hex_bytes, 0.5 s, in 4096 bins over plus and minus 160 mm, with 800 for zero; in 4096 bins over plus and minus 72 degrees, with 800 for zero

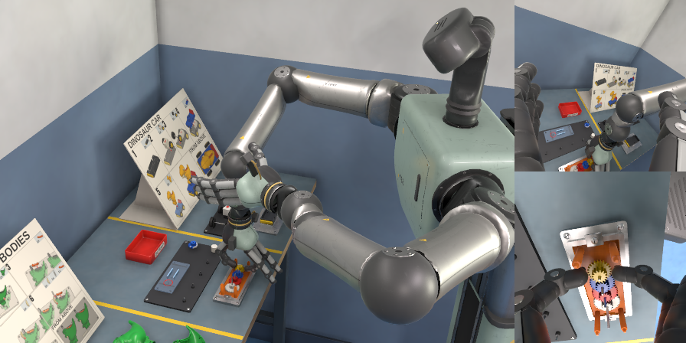R -25 1089 1356, 2 100 0, 92 -1 -38, 23, tips 0 -22 129, 23 101 131, 0 19 131, -23 101 130. L -50 673 1167, -61 7 79, 73 -33 60, 126, tips 0 76 145, 23 -74 147, 0 -74 147, -23 -74 147. Camera 1118, 1 50 86, 100 -2 0

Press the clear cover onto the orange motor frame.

7A274C6F47FF8007F9AD98007807FF8008087F880087C802800800800800800800800800800000800800800800800800800800800800800800
